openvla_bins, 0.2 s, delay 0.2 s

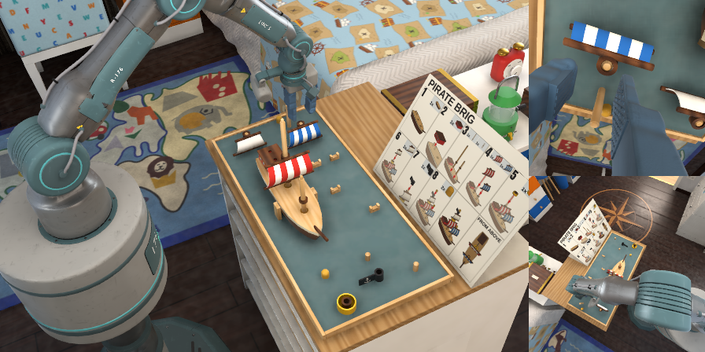R 82 -170 1589, 5 61 79, -91 35 -21, 37. Base. Camera 1152, -10 -69 -72

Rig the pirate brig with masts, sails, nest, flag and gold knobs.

129 137 139 128 129 128 105 128 128 128
